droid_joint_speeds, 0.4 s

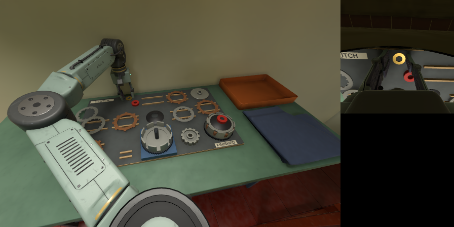R joints -47 105 91 71 -105 -94 -26, 830 112 880, 0 0 -100, 3 -100 0, 42. Torso joints 583. Base. Camera 235 -15 1314, 69 -13 -71, -18 -98 0

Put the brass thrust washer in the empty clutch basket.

[-0.10, -0.04, -0.03, -0.10, 0.05, -0.04, 0.19, 0.65, 0.000, 0.000, 0.000, 0.000]
